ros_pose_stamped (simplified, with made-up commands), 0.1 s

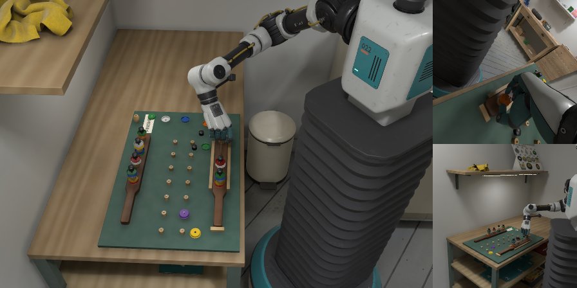R 282 -327 53, 0 1 -100, 4 100 1, 15, tips 17 26 107, 17 66 108, 7 45 64, -10 42 58, -21 41 52. Base. Camera 837 522 1048, -37 -60 -71, -85 53 0
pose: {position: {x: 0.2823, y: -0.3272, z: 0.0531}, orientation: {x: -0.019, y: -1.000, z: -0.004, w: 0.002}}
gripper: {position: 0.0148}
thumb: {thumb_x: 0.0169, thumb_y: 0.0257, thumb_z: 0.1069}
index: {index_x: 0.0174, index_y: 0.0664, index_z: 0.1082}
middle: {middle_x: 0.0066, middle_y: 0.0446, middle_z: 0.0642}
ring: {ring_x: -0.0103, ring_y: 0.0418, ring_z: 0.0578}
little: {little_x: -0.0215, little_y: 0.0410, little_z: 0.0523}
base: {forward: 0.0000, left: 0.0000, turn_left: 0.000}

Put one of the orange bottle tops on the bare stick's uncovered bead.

pose: {position: {x: 0.2822, y: -0.3274, z: 0.0530}, orientation: {x: -0.019, y: -1.000, z: -0.003, w: 0.002}}
gripper: {position: 0.0000}
thumb: {thumb_x: 0.0163, thumb_y: 0.0286, thumb_z: 0.1050}
index: {index_x: 0.0178, index_y: 0.0613, index_z: 0.1064}
middle: {middle_x: 0.0066, middle_y: 0.0446, middle_z: 0.0641}
ring: {ring_x: -0.0105, ring_y: 0.0420, ring_z: 0.0576}
little: {little_x: -0.0207, little_y: 0.0401, little_z: 0.0530}
